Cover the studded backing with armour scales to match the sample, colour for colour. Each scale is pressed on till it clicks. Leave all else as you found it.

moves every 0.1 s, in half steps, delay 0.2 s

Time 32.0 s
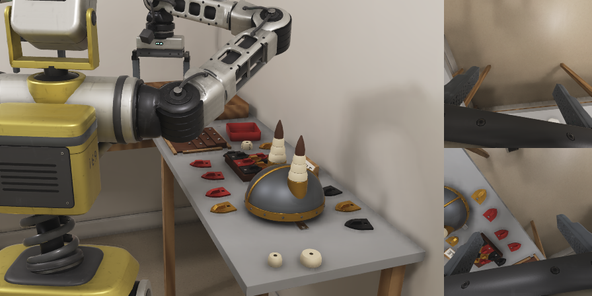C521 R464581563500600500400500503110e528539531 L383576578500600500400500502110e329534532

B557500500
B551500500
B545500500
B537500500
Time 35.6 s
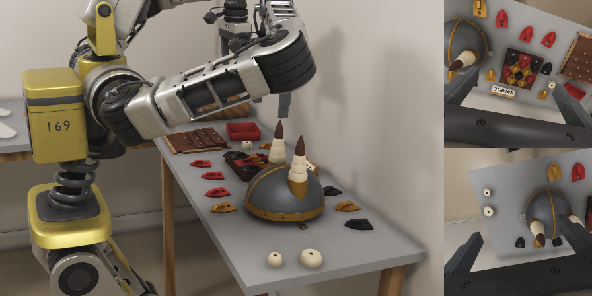C521 R529581518500600500463500593110e525539447 L512576600500600500463500593110e448534631

B500500455
R500500502 L498500502 B500500462
B500500469
B500500476
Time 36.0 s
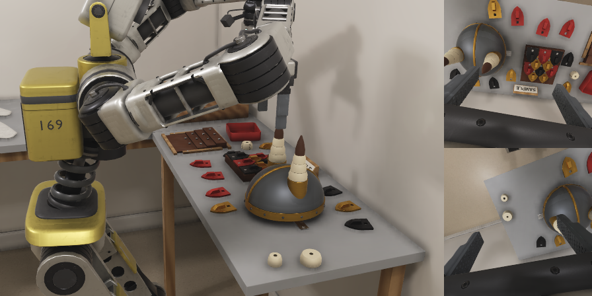C521 R528581502500600500478500598110e513539433 L524576586500600500478500597110e466534626

B500500484
R502500502 L500500502 B500500491
hold
hold
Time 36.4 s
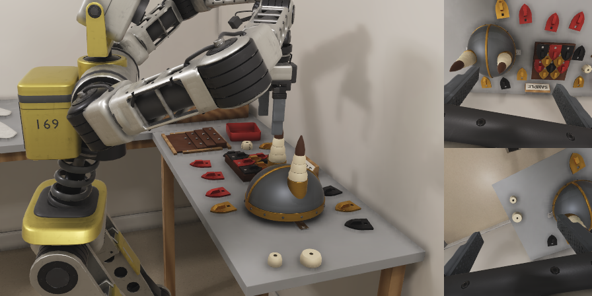C521 R527581495500600500485500599110e507539427 L529576578500600500485500599110e474534623

hold
hold
L492522492500496500460
L482548481500492500460
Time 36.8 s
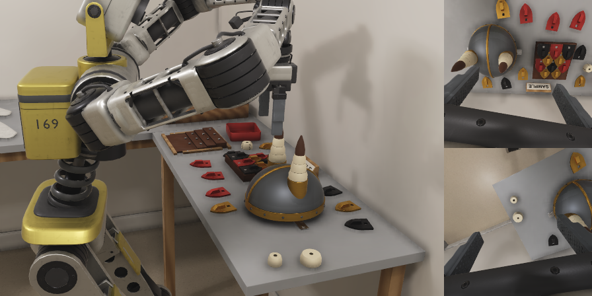C521 R527581495500600500486500599110e507539427 L529576578500600500486500599110e474534623

L471576473500488500460
L464592467500486500465
L461598464500484500500e506520508
L461598464500482500500e510518502
